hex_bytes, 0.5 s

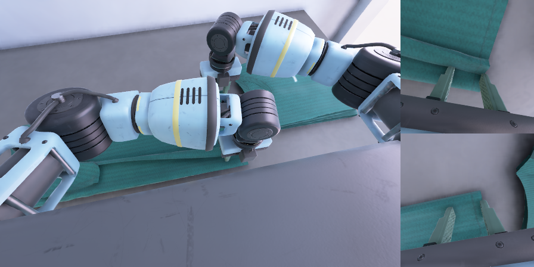R 58 475 396, 0 100 -1, 98 0 21, 44. L 102 476 174, 0 100 1, 98 -1 19, 44. Base. Head -12 63. Camera 1252, 0 89 45, 100 0 0

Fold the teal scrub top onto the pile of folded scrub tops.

80380183380080080099F7FF7FD823800800800995800800800800800
